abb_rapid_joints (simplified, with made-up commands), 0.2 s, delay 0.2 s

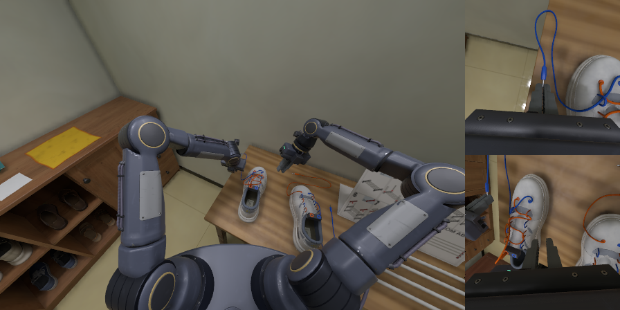R joints 49 48 67 91 -40 78 29, 461 -220 974, -15 38 -91, -9 -92 -37, 13. L joints -12 55 18 94 -64 38 53, 535 -16 875, 32 -10 -94, -33 -95 -1, 2. Torso joints 526. Base. Head 0 49. Camera 52 -1 1537, 66 0 -75, 0 -100 0
T_ROB_R: MoveAbsJ [49.3,47.6,66.7,91.5,-39.6,78.4,29.0], v10, fine, tool0;
T_ROB_R: g_MoveTo 12.6;
T_ROB_L: MoveAbsJ [-12.2,54.8,18.1,93.5,-64.5,37.9,53.2], v10, fine, tool0;
T_ROB_L: g_MoveTo 1.9;
Set_torso [526.0];
Set_base [0.0,0.0,0.0];
Set_head [0.0,48.7];

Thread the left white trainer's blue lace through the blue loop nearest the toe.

T_ROB_R: MoveAbsJ [53.2,48.6,71.3,93.8,-42.1,78.6,18.2], v100, fine, tool0;
T_ROB_L: MoveAbsJ [-18.9,55.6,6.9,104.9,-79.4,25.8,76.2], v300, fine, tool0;
T_ROB_L: g_MoveTo 0.0;
Set_torso [526.9];
Set_base [-0.1,-0.1,0.0];
